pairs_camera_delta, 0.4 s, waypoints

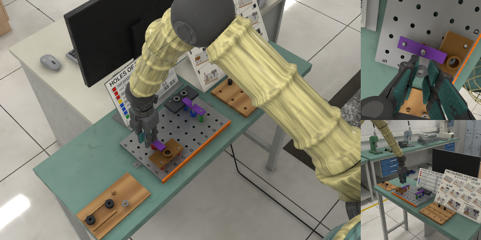R -109 59 1350, 3 61 79, 76 50 -42, 18. Camera 1212, -3 -61 -79

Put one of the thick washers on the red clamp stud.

position x=+18 y=-15 z=+19 rotation rx=+0.4 ry=+2.8 rz=+3.2 grip=-17
